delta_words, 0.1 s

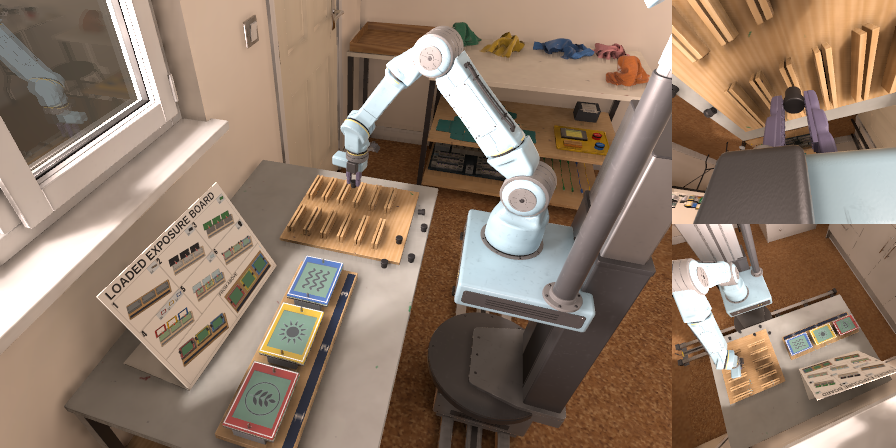R 55 815 1160, 0 100 0, -88 0 47, 20. Base. Camera 1665, -1 65 76, 100 1 0

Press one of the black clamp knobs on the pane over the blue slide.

R near 1 tipaway 0 close 20 B499526500
